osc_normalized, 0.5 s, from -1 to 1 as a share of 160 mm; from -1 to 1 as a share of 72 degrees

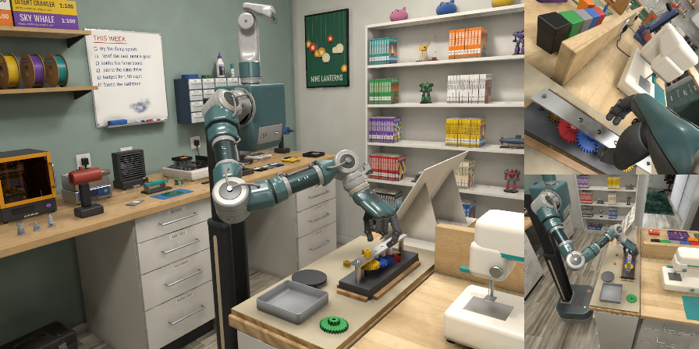R 552 -108 123, -1 0 -100, 100 -8 -1, 44, tips 15 18 124, 24 76 126, 6 76 126, -10 40 66, -22 39 60. Base. Camera 990 -1192 550, -59 78 -20, 80 60 -5

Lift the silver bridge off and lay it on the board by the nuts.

[0.003, 0.043, -0.118, 0.000, 0.000, 0.000, 0.09, 0.000, 0.000, 0.000, 0.000, 0.000, 0.000, 0.000, 0.000, 0.000, 0.000, 0.000, 0.000, 0.000, 0.000, 0.000, 0.000, 0.000, 0.000]
